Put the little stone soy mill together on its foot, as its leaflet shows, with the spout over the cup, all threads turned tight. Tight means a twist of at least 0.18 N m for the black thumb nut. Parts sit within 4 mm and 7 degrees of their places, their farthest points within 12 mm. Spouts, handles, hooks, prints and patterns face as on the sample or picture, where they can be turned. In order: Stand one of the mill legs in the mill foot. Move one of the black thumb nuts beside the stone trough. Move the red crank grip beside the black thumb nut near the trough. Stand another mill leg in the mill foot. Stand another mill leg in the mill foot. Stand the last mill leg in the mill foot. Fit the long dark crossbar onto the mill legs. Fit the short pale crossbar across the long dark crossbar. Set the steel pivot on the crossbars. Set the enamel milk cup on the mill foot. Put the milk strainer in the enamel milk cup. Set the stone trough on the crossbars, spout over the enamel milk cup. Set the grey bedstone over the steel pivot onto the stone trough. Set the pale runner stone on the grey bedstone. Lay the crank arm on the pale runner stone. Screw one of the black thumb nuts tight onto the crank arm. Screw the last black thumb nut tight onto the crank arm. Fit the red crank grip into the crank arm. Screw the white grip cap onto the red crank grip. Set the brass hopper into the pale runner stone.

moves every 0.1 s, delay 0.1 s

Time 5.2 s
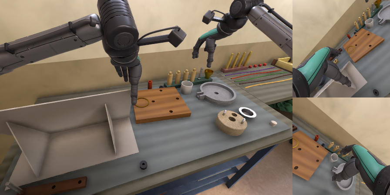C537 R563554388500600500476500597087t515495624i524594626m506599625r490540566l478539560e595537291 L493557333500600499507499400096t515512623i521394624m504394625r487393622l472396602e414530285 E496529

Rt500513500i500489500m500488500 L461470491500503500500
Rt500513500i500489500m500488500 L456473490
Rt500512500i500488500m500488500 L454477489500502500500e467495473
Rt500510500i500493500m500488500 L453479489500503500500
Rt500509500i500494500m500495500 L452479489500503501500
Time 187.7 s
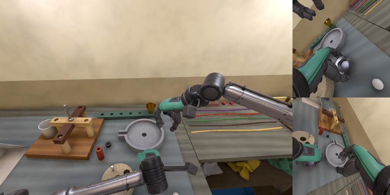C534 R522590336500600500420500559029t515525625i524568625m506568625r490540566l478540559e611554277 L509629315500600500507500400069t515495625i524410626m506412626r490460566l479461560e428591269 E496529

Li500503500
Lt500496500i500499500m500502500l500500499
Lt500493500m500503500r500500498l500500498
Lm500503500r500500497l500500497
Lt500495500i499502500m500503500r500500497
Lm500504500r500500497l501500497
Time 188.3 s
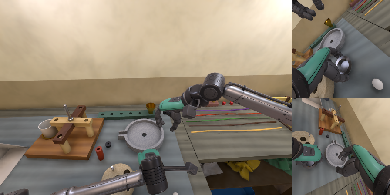C534 R522590336500600500420500559029t515525625i524568625m506568625r490540566l478540559e611554277 L510629315501600500507500400069t515494624i524410626m506411625r490460564l479461558e428591269 E496529

Ll500499498
L500498500i500502500r500499498
L497493500
L493486500500499500500
L484475500500498500500r499499499l500499499
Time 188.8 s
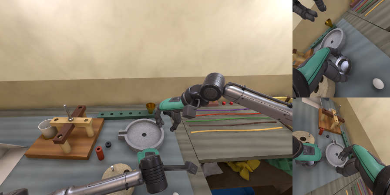C534 R522590336500600500420500559029t515525625i524568625m506568625r490540566l478540559e611554277 L509627315501600500507500400069t515495624i524411626m506412625r490459561l479460555e428591269 E496529

L477466500500497500500
L468463501500496500500e477487502
L460466501500496500500e471485499
L454471503500495500500
L450478504500495500500
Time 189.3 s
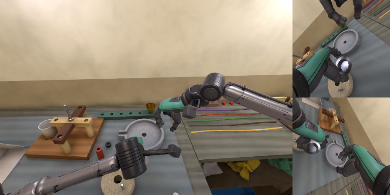C534 R522590336500600500420500559029t515525625i524568625m506568625r490540566l478540559e611554277 L496612315501600500512500401069t515495624i524411626m506412625r490459560l478459554e418586269 E496529

L448482506499494501500
L447485507499494501500
L447486509500494500500e464480479
L447487511500494500500e465478478
L448487513500493501500e470478479
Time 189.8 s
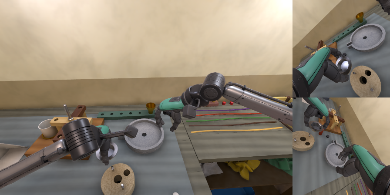C534 R522590336500600500420500559029t515525625i524568625m506568625r490540566l478540559e611554277 L469602318501600500522500403069t515495624i524411626m506412625r490459560l478459554e398578260 E496529

L448487514500493501500
L449487516500494500500
L449487517500494500500
L450487519501494500500
L450487521501494500500
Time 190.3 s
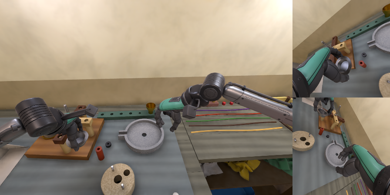C534 R522590337500600500420500559029t515525625i524568625m506568625r490540566l478540559e612554277 L439595327501600500534500406069t515495624i524411626m506412625r490459560l478459554e385567249 E496529

L451488523500493500500
L452489525500493501500
L452493526500494501500
L452498528501494500500e499494502
L454503529501494500500e501497506
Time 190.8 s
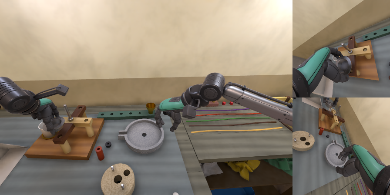C534 R522590336500600500420500559029t515525625i524568625m506568625r490540566l478540559e611554277 L415590339501600500544499410069t515495624i524411626m506412625r490459560l478459554e381561245 E496529

L455507530501494501500
L457512531500494501500
L461516530500494501500
L471523524501495500500
L481527516
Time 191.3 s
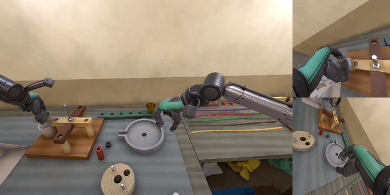C534 R522590336500600500420500559029t515525625i524568625m506568625r490540566l478540559e612554277 L391596356501600500554499416069t515495624i524411626m506412625r490459560l478459554e384562252 E496529

L490524508501499501500
L496516504
L499508501
hold
L501500500
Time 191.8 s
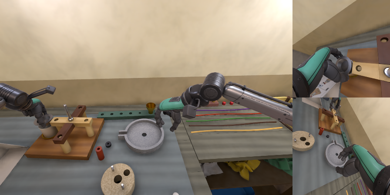C534 R522590336500600500420500559029t515525625i524568625m506568625r490540566l478540559e611554277 L386605359501600501555500417069t515495624i524411626m506412625r490459560l478459554e387565254 E496529

hold
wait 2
L501502501499500501500
L502504502498500502500
L502505501498500502500
L501505500
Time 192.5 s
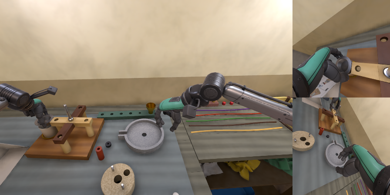C534 R522590336500600500420500559029t515525625i524568625m506568625r490540566l478540559e612554277 L387606360499600500555500417069t515495624i524411626m506412625r490459560l478459554e387566255 E496529

L500505500
L499506500
L500507499
L500508499
L500507500
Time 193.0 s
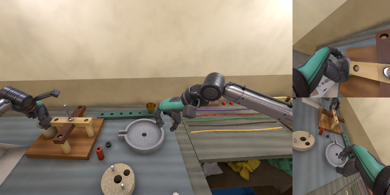C534 R522590336500600500420500559029t515525625i524568625m506568625r490540566l478540559e612554277 L387609360498600499556500417069t515495624i524411626m506412625r490459560l478459554e388567255 E496529

L500506500
hold
hold
hold
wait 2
R500506502 Lt499498500i500501500m500502500
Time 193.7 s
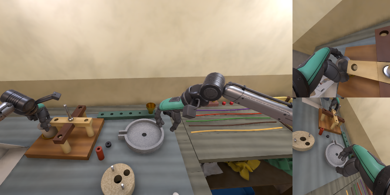C534 R522590336500600500420500559029t515525625i524568625m506568625r490540566l478540559e611554277 L387612360498600499556500417069t515495624i524411626m506412625r490459560l478459554e388568255 E496529

R499514505 L501499500t499500500i500501500m500501500
R498527509 Lt500501500i500499500m500499500
R496538513 L500497500t500502500i500498500m500498500
R496546516 L500491500t501502500i500497500m500497500
R496548517500500500500 L502483501t500503500i500496500m500497500
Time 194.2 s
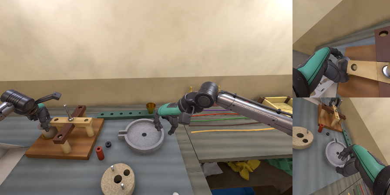C534 R521600340500600499420501559029t515525625i524568625m506568625r490540566l478540559e609558278 L387611360498600499556500417071t515496624i524410626m506411625r490459560l478459554e388568255 E496529

R497544514 L507470501500499500500t500506500i500494500m500493500r500500502l500500502
R498537512 L513460502500498500500t500496500i500502500m500503500r500501506l501502505
R499525508 L521454503500498500500t500489500i500509500m500510500e503488514
R499516505 L529453504500497500500m500512500e507488519
L533454504500496500500t500488500i500510500m500512500
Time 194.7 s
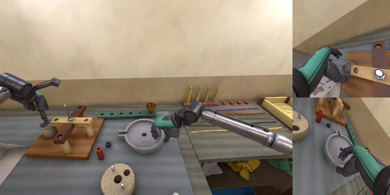C534 R520620347500600499419501559029t515525625i524568625m506568625r490540566l478540559e604566280 L391598360498600499557500418076t515498624i524407626m506408625r490460564l478460558e389564259 E496529

R500502501 L536457505500496499500t500489500i500511500m500512500
L543466506500496499500t500490500i500511500m500512500
L548478507500495500500t500491500i500512500m500505500
L551499508499495500500t500498500i500506500m500505500
L551516508500495500500t500497500i500506500
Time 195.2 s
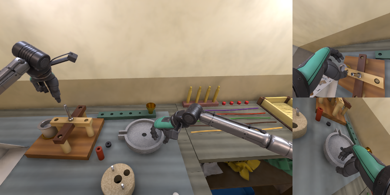C534 R520623348500600499420501559029t515525625i524568625m506568625r490540566l478540559e603567280 L413576363499600499564500423037t515479624i524426626m506429626r490460566l479461559e397560272 E496529

L549528507500495499500t500499500i500502500m500501500e525510516
L546532507500495499500t500496499i500504499m500502499r500500499l500500499
L544533507500495500500t500498500i500501500m500501500r501500500l500500501
L545534506500496500500t500498499i500502499m500502499l500499500
L545535506501496500500t500497500i500502500m500502500r500500498l500499498
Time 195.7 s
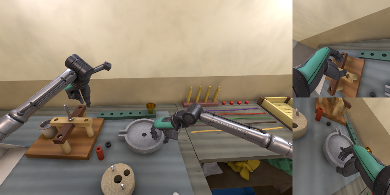C534 R520623348500600499420501559029t515525625i524568625m506568625r490540566l478540559e603567280 L436587367500600499570499428029t515476624i524432625m506431625r490460565l479461559e412565281 E496529

L545535506501495500500t500499500i500499500m501500500r500500501l501500500
L545534506501495500500m500499500l500500501
L545534507500496499500m500499500
L544534507500496499500e540503508
L543533506501495500500e542500507
